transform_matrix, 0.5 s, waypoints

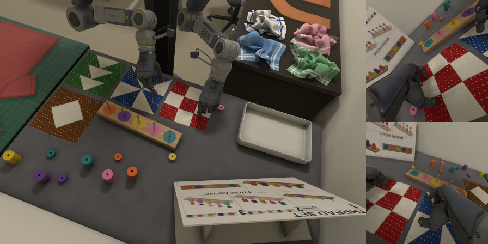R 390 9 52, 14 38 -91, 94 -34 0, 30, tips 15 15 124, 15 78 125, 6 43 74, -10 40 66, -21 40 59. L 455 185 14, 0 0 -100, -94 34 0, 40, tips 15 -9 124, 14 -85 125, 6 -43 74, -10 -41 66, -21 -39 59. Base. Camera 932 43 740, -49 8 -87, 0 100 9
right matrix: 0.311 0.940 0.139 0.390 0.858 -0.341 0.384 0.009 0.408 0.000 -0.913 0.052; gripper: 0.030; thumb: 0.015 0.015 0.124; index: 0.015 0.078 0.125; middle: 0.006 0.043 0.074; ring: -0.010 0.040 0.066; little: -0.021 0.040 0.059
left matrix: -0.339 -0.941 -0.002 0.455 -0.941 0.339 -0.001 0.185 0.001 0.001 -1.000 0.014; gripper: 0.040; thumb: 0.015 -0.009 0.124; index: 0.014 -0.085 0.125; middle: 0.006 -0.043 0.074; ring: -0.010 -0.041 0.066; little: -0.021 -0.039 0.059
base: 0.000 0.000 0.000

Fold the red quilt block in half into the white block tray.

right matrix: 0.311 0.940 0.139 0.390 0.858 -0.340 0.384 0.009 0.408 0.000 -0.913 0.052; gripper: 0.031; thumb: 0.014 0.015 0.124; ring: -0.010 0.040 0.065
left matrix: -0.339 -0.941 -0.007 0.455 -0.941 0.339 0.001 0.187 0.001 0.007 -1.000 0.012; gripper: 0.000; thumb: 0.017 -0.042 0.120; index: 0.018 -0.052 0.120; middle: 0.006 -0.043 0.068; ring: -0.010 -0.040 0.061; little: -0.021 -0.040 0.054
